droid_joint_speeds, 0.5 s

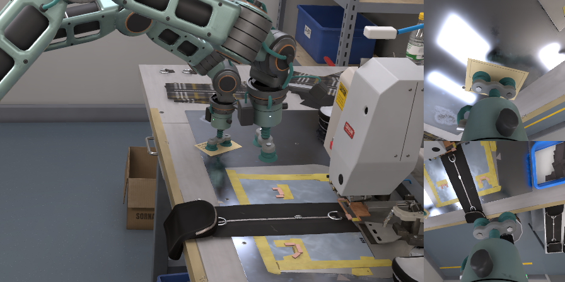R joints 145 -13 -4 83 -30 -52 -149, 612 -116 260, 10 10 -99, -1 -99 -10, 40. L joints 107 8 -23 61 -27 -44 123, 656 410 -1, -1 1 -100, -88 -47 0, 40. Torso joints 610. Camera 279 -1154 797, 20 88 -44, 98 -18 8

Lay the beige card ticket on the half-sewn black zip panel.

[0.00, 0.00, 0.00, 0.00, 0.00, 0.00, 0.00, 0.00, 0.00, 0.00, 0.00, 0.00, 0.00, 0.00, 0.00, 1.00, 0.000]
